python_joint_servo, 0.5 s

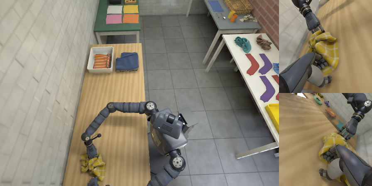R joints 87 30 -98 62 124 -63 -66, 623 -130 17, 0 -5 -100, 3 100 -5, 35, tips 15 22 125, 21 71 126, 4 72 125, -13 72 122, -28 74 110. L joints 79 20 -78 47 107 -70 -62, 667 106 16, -1 5 -100, -14 99 5, 35, tips 15 -22 125, 21 -72 125, 3 -71 125, -13 -72 122, -27 -74 110. Torso joints 587. Base. Camera 356 256 1423, -20 -49 -85, -93 38 -1
right.servo_j([1.518, 0.516, -1.716, 1.075, 2.162, -1.104, -1.157])
right.gripper.move(0.035)
right.move_thumb(0.015, 0.022, 0.125)
right.move_index(0.021, 0.071, 0.126)
right.move_middle(0.004, 0.072, 0.125)
right.move_ring(-0.013, 0.072, 0.122)
right.move_little(-0.028, 0.074, 0.110)
left.servo_j([1.373, 0.351, -1.367, 0.818, 1.863, -1.225, -1.076])
left.gripper.move(0.035)
left.move_thumb(0.015, -0.022, 0.125)
left.move_index(0.021, -0.072, 0.125)
left.move_middle(0.003, -0.071, 0.125)
left.move_ring(-0.013, -0.072, 0.122)
left.move_little(-0.027, -0.074, 0.110)
torso.move(0.587)
base.move(0.000, 0.000, 0.000)

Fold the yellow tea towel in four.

right.servo_j([1.526, 0.596, -1.731, 1.159, 2.127, -1.056, -1.062])
right.move_thumb(0.015, 0.022, 0.124)
right.move_index(0.022, 0.072, 0.125)
right.move_ring(-0.013, 0.071, 0.121)
left.servo_j([1.363, 0.436, -1.379, 0.936, 1.818, -1.158, -0.929])
left.move_index(0.022, -0.071, 0.126)
left.move_middle(0.004, -0.071, 0.125)
